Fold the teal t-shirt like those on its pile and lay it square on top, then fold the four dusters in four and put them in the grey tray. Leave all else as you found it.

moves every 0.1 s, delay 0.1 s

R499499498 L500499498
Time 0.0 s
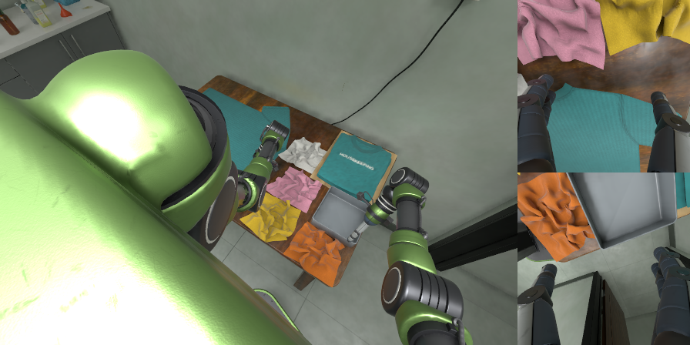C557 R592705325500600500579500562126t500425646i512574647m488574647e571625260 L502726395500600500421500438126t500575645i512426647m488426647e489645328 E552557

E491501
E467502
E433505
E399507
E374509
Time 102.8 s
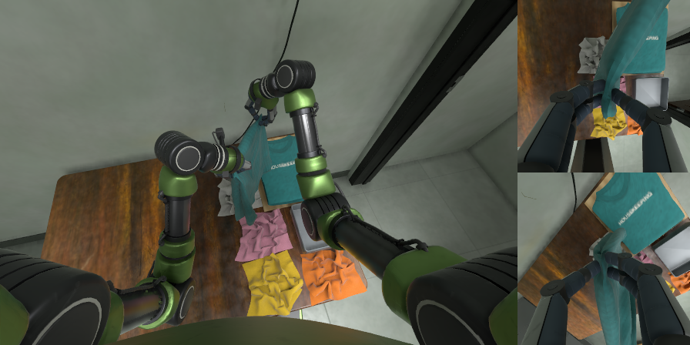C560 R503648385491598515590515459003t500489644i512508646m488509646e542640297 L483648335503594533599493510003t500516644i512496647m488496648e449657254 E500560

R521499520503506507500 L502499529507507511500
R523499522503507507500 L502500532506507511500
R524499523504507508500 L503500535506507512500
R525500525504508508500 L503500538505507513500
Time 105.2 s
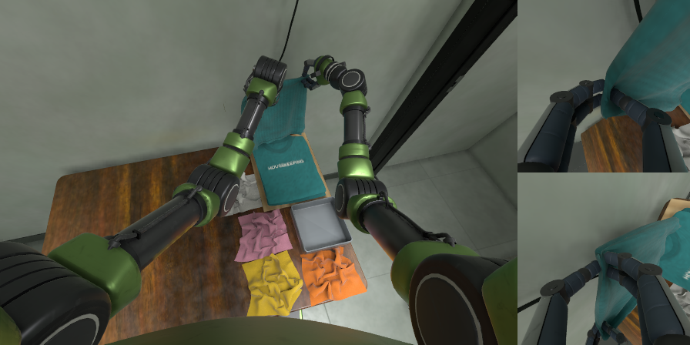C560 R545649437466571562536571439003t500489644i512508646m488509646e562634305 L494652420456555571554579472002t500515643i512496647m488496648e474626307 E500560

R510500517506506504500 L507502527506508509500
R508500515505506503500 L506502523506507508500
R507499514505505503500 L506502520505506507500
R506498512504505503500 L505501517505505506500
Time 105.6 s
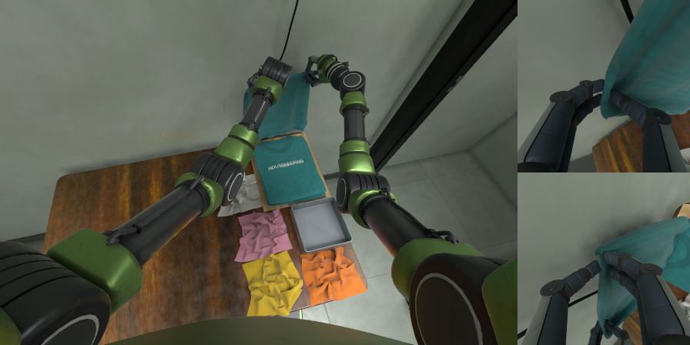C560 R549650444468565569528576441003t500489644i512508646m488509646e563631308 L497652430457545578543586474002t500515643i512496647m488496648e477619312 E500560

R505499510504504502500 L504500514504505506500
R503499506
R501498503
hold
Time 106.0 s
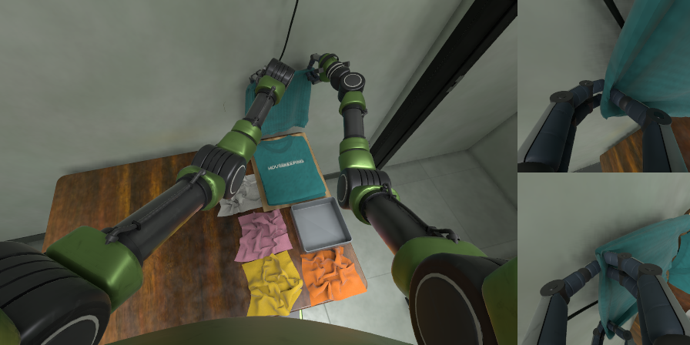C560 R550650447469562572525578443003t500489644i512508646m488509646e563630310 L498653434458540581537589475002t500515643i512496647m488496648e479616314 E500560

hold
R499498498
hold
L499499499
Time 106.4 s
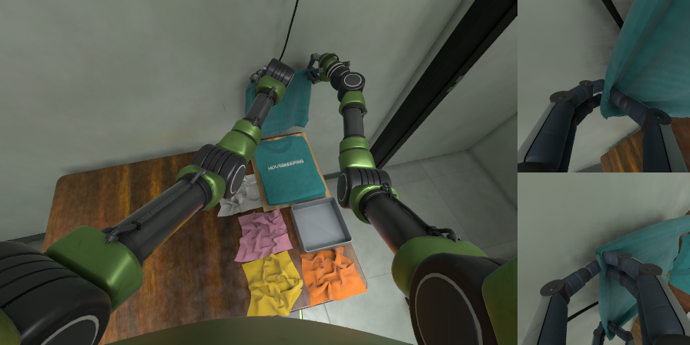C560 R550650447469562572525578443003t500489644i512508646m488509646e563630310 L498653434458540581537589475002t500515643i512496647m488496648e479616314 E500560

hold
hold
hold
hold
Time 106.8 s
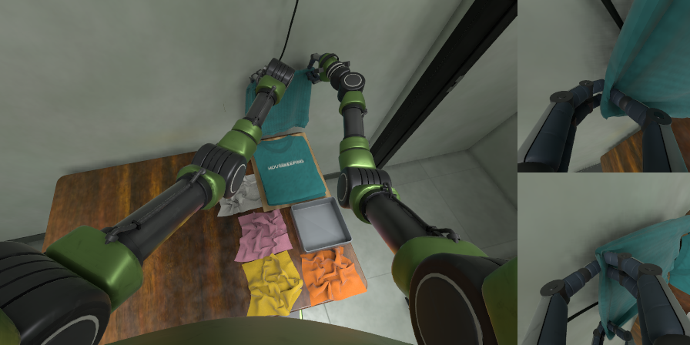C560 R550650447469562572525578443003t500489644i512508646m488509646e563629310 L498653435458540581537589475002t500515643i512496647m488496648e479615314 E500560

hold
R498497496 L496498497
R497497496
hold
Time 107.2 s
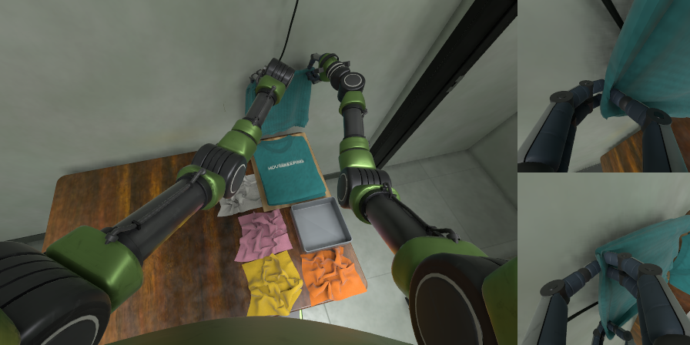C560 R550650447469562572525578443003t500489644i512508646m488509646e563630310 L498653434458540581537589475002t500515643i512496647m488496648e479616314 E500560

R498497497
hold
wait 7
R500501498 L499502498
R500505498 L500505498
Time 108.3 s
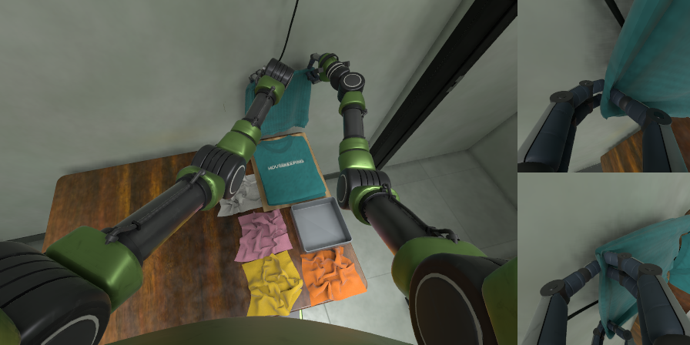C560 R550649447469562572525578443003t500489644i512508646m488509646e563630309 L498653434458540581537589475002t500515643i512496647m488496648e478616314 E500560

R501509498 L501510498
R502512498 L502512499
R503515497 L502515498
R504517496 L502518497
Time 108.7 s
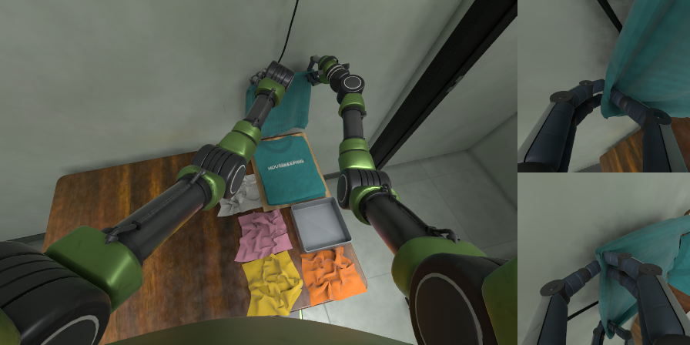C560 R551653447469562572525578443003t500489644i512508646m488509646e563630310 L498656434458540581537589475002t500515643i512496647m488496648e479615314 E500560

R504519493 L502520494
R503519490499500500500 L502520491
R504519484498500500500 L503519485499500499500
R504518478498500499500 L504518479498501499500
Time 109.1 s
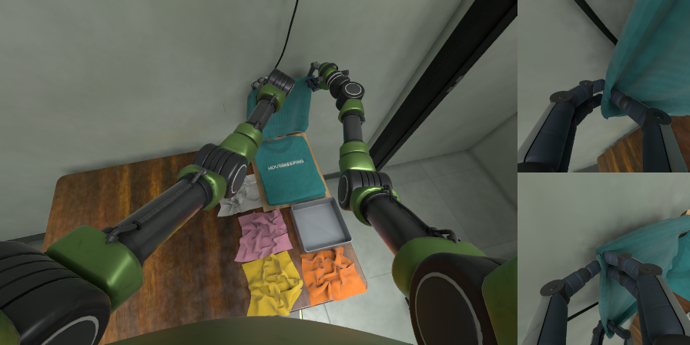C560 R552659445469562572525578443003t500489644i512508646m488509646e564631308 L500662433458540581537589475002t500515643i512496647m488496648e479616313 E500560

R505518472497500499500 L505517473497501499500
R505518470497500499500 L505519470497501499500
R506520469496500499500 L506520469497501498500
R506521470496500499500 L506521470497501498500
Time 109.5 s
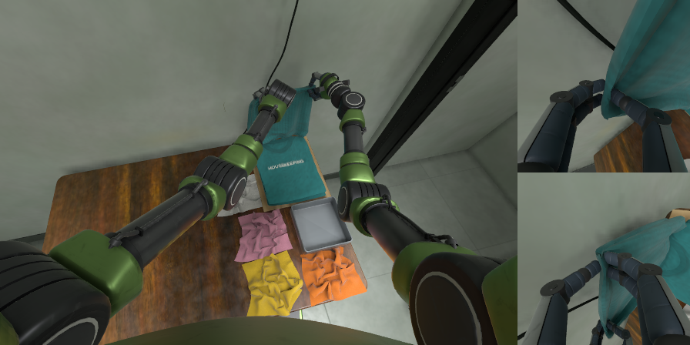C560 R554665437470565570526576440003t500489644i512508646m488509646e564638300 L502668426459543580538588472002t500515643i512496647m488496648e478624307 E500560

R506523470496500498500 L505522471497501498500
R506524471496500498500 L505523472496500499500
R506524470496500498500 L505524471496500499500
R506524470496500498500 L506524470496500498500
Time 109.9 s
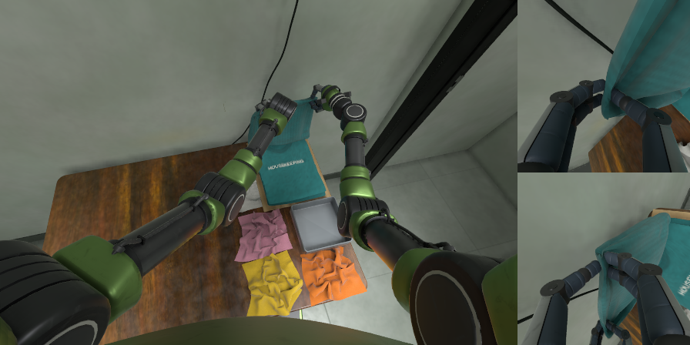C560 R556673429471569567527573437003t500489644i512508646m488509646e564643293 L504676417461547579540586468002t500515643i512496647m488496648e478630301 E500560

R506525469495500498500 L506525470496501498500
R506526469495500498500 L506526469496501498500
R507527469495500498500 L506526469496501498500
R507528468495500498500 L506527469496501498500
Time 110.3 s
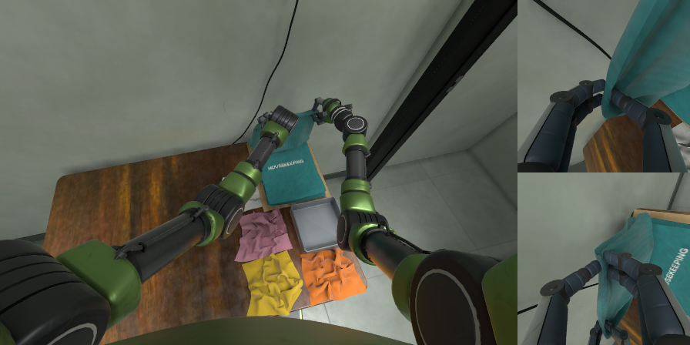C560 R559682419473573563529569433003t500489644i512508646m488509646e564647286 L506684408462551577541584464002t500515643i512496647m488496648e476635295 E500560

R507529468495500498500 L506528468495501498500
R506529467494500498500 L506528468495501498500
R506529467494500498500 L507529467495501497500
R507530466494500498500t500526485 L507530467495501497500
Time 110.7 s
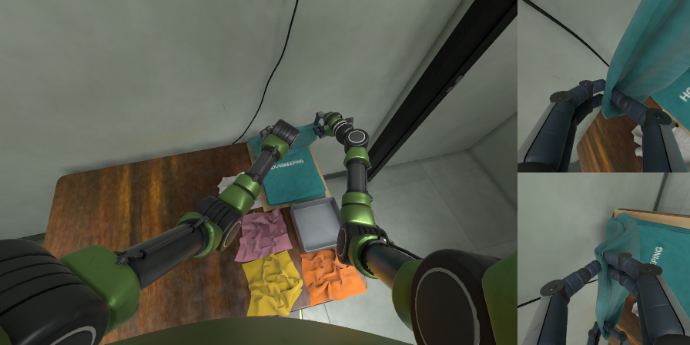C560 R561690411474576560530565430003t500489644i512508646m488509646e564650280 L508692400464555575542581461002t500515643i512496647m488496648e475639291 E500560

R507531466494500497500 L507530467495501497500
R507532465494500497500 L506531466495501497500
R507533464494500497500 L507531465494501497500
R508534464493500497500 L507533464494501497500
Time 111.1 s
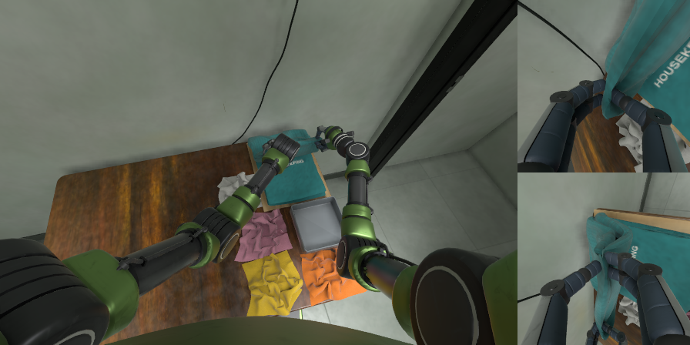C560 R564701399477581554532559426003t500489644i512508646m488509646e563653271 L511703388467561572545577455002t500515643i512496647m488496648e474643284 E500560

R508534464493500497500 L507533464494502497500
R507535463493500497500 L507534464494502497500
R507536463493500497500 L507535463494501497500
R508537462493500497500 L507535463493501497500
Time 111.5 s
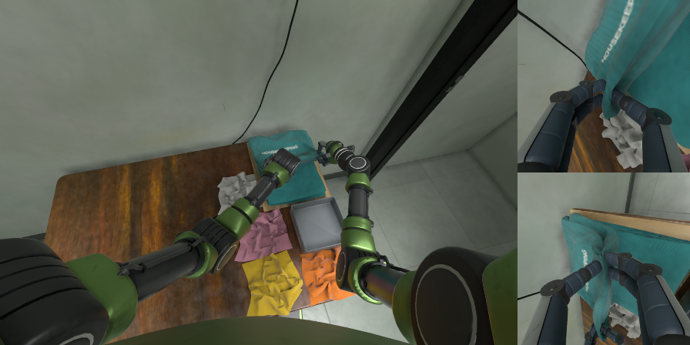C560 R566711389479585548534553422003t500489644i512508646m488509646e562654267 L514713379470566569546573450002t500515643i512496647m488496648e473646280 E500560

R508536463493501497500 L508535463493501497500
R507535464493501497500 L507533465494501497500
R506532467493500497500 L506530468494501497500
R506528471494500497500 L505527472495501497500
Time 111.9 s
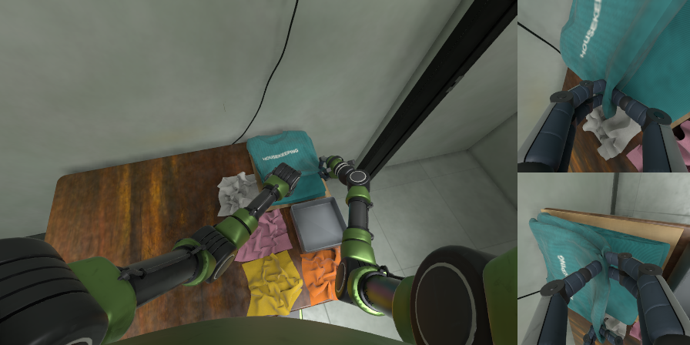C560 R569723378482589542535546418003t500489644i512509646m488509646e561656261 L516724368472571564548568445002t500515644i512496647m488496648e472648276 E500560

R505523476495500498500 L504523476496501498500
R503518480496500498500 L504518481497501498500
R502511487 L502511487
R501505492
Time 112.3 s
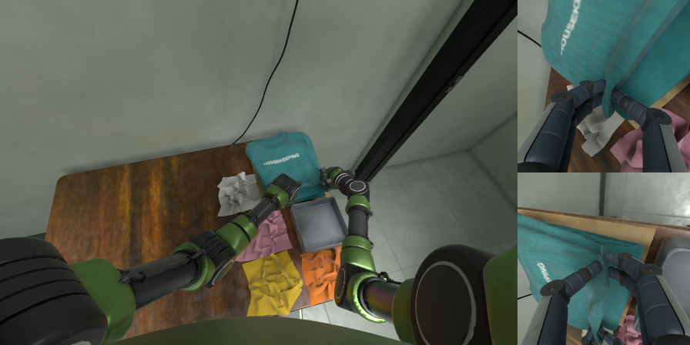C560 R571731370484592537536540416003t500489644i512509647m488510646e561656258 L518732360475575561549565442002t500515644i512496646m488496648e471649274 E500560

hold
R499500498 L499500498499500500500
hold
hold
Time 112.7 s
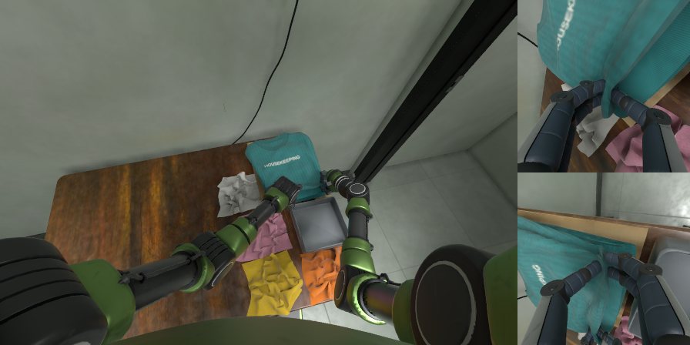C560 R572733368485592536537539415003t500489644i512509647m488510646e561656257 L519734358475576561549564441002t500515644i512496646m488495648e471649273 E500560

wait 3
R500499500
R500500501
hold
hold
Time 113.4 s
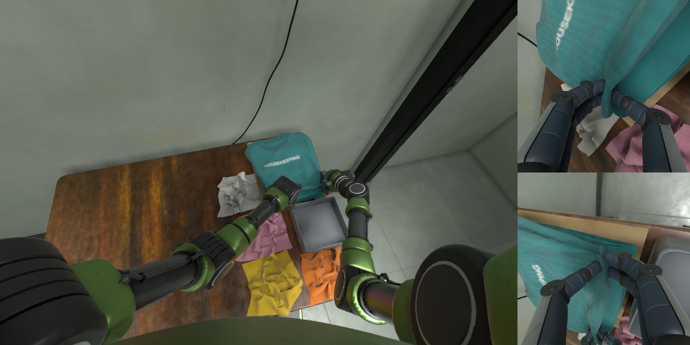C560 R572733368485592536537539415003t500489644i512509647m488510646e561656257 L519734358475576560549564440002t500515644i512496646m488495648e471649274 E500560

hold
hold
R499499497 L500500498
R499500496499500500500 L500501498
R499500494498500499500 L500502497
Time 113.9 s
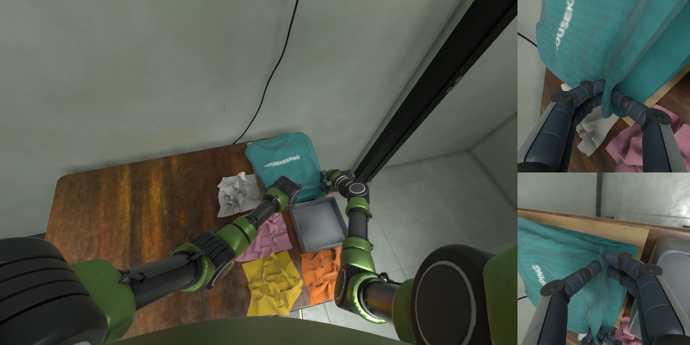C560 R572733368485592536537539415003t500489644i512509647m488510646e561656257 L519734358475576560549564440002t500515644i512496646m488495648e471649273 E500560

R500501493 L500503496
R499501491497500499500 L500503495
R499501491 L500504494
R499501491497500499500
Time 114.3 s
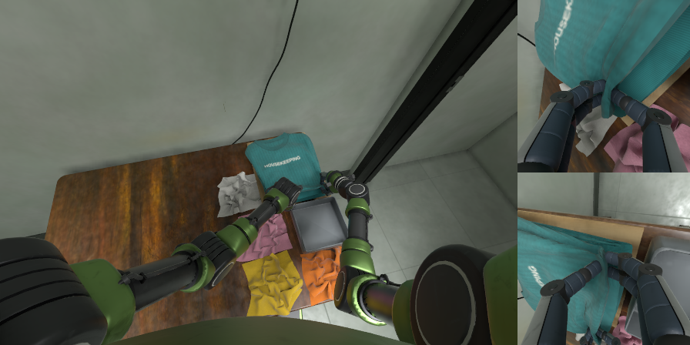C560 R572734366486593533537536414003t500489644i512509647m488510646e560656256 L519735357475576560549564440002t500515644i512496646m488495648e472649273 E500560

R500501493 L499503495
hold
R500500497
hold
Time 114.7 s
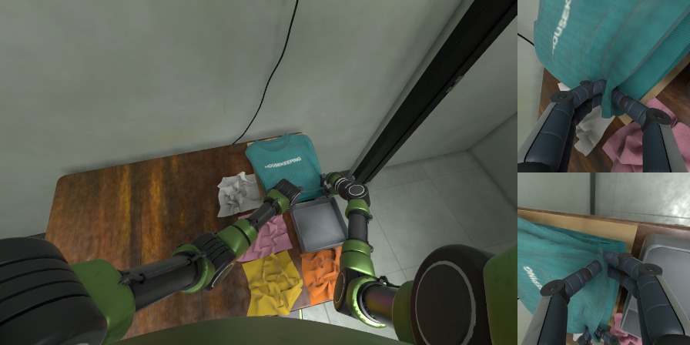C560 R572734364486594531537534414003t500490644i512509647m488510646e560656255 L519735356475576561549564441003t500515644i512496646m488494648e472649273 E500560

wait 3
Rt500523487i500478489m500480490 Lt500475487i500519489m500525486
R499498500t500511494i500490494m500492495 Lt500486494i500506495m500510493
R499497500t500493500i500508499m500508499 Lt500503500i500488500m500490498
Rt500484502i500516500m500516500 Lt500511502i500479501m500481499
R499497499t500482502i500517500m500517500 Lt500514502i500478501m500480499
R499496498t500487502m500512501 Lt500514502m500484499
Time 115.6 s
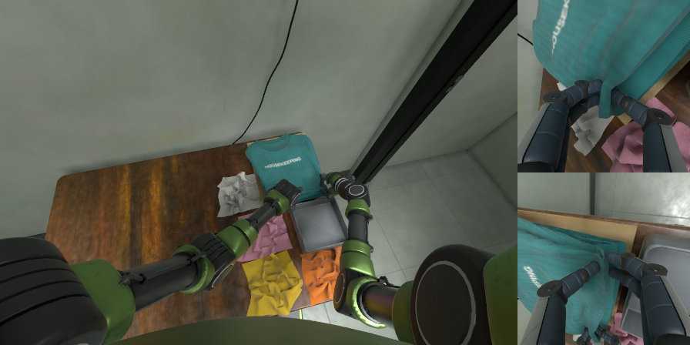C560 R572734364486594531537534414021t500480644i512518646m488519646e560657255 L519736356475576560549564440018t500518644i512483646m488483647e472649273 E500560

R500494497t500495501i500505500m500504501 L499497496t500513502i500494500m500494500
R501492495t500500501 L499494493t500511502m500499500
R503488492t500501500m500499500 L499489489t500510502i500501500
R503484491 L499485487
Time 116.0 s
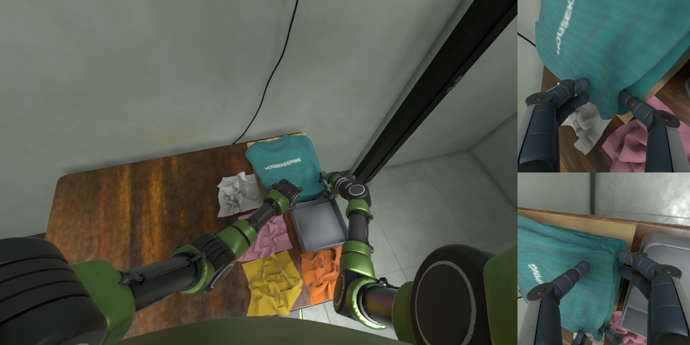C560 R572732364486594531537534414037t500472646i512526646m488526647e560657254 L519734355475576560549563440038t500528645i512473647m488473646e470650271 E500560

R504481492 L497480490i500501500m500501500
R504479496 L495477493500499500500t500498500
R504478499500499500500 L493476497500498499500t500494499
R505477501499499499500 L491476498499497499500t500493499
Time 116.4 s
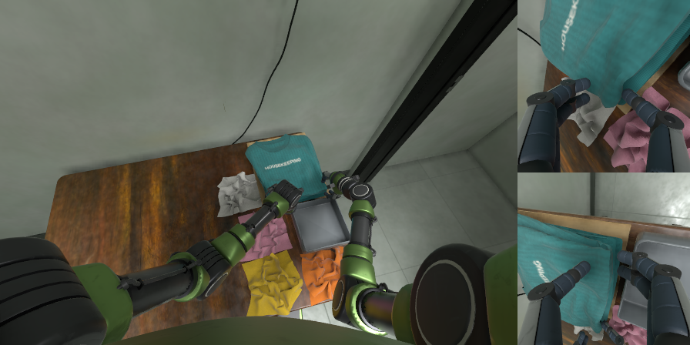C560 R573727362486594532537534414036t500473646i512526646m488525646e559657251 L518729352475576560549563440041t500533646i512474647m488474646e467652267 E500560

R506477503499498499500 L490475499498496499500
R506477504498497499500 L488474499498494499500
R507477506498496499500 L486474499497493498500
R507477508498496499500 L484474500497492497500
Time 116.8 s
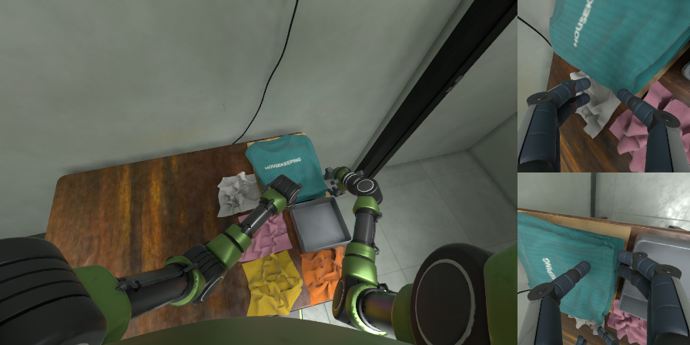C560 R575720363486594530540533414036t500473646i512526646m488525646e559657252 L516721352473577557553561441036t500527645i512474647m488474646e465653266 E500560

R507477511498495499500 L484475501497492497500
R507478512498495499500 L483476502497492497500
R506481512 L484480502497492498500
R505485510499497499500 L487484501498493498500
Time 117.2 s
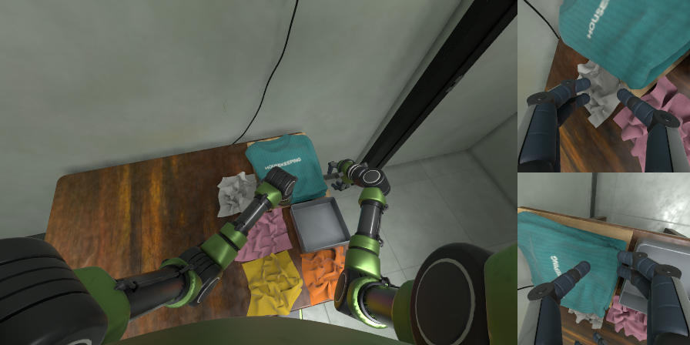C560 R578713366486595527544531416036t500473646i512526646m488525646e562656257 L511713352471580552560558444036t500527645i512474647m488474646e462653265 E500560

R503490506 L491490500
hold
L498497499
hold
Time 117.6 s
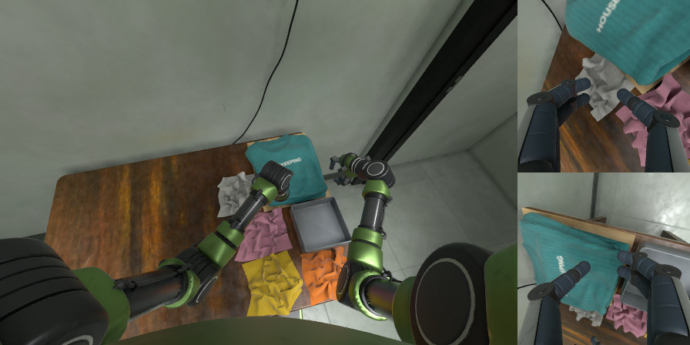C560 R579710368486596526546530416036t500473646i512526646m488525646e562656259 L508710352470582550563556446036t500527645i512474647m488474646e462653265 E500560

hold
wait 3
L500500500
hold
hold
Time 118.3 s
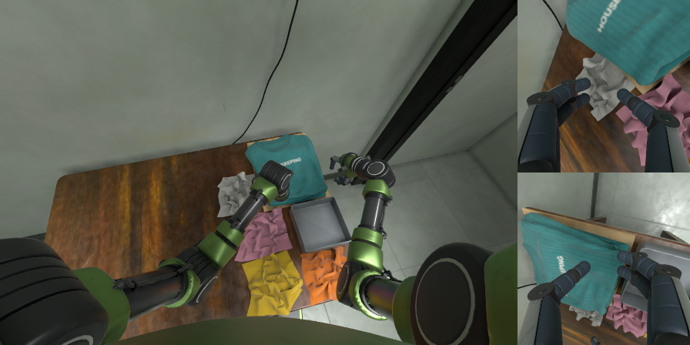C560 R579710369486596526546530416036t500473646i512526646m488525646e562656259 L508710353470581550563556447036t500527645i512474647m488474646e462653265 E500560

hold
hold
R499498506t500509500i500492500m500492500 L496498505499501500500t500492500i500508500m500508500
R499496513501501501500t500512500i500488500m500489500 L492495511499503501500t500488500i500512500m500511500
R498493523502502501500t500508500i500492500m500493500 L487492520499505502500t500492500i500508500m500508500
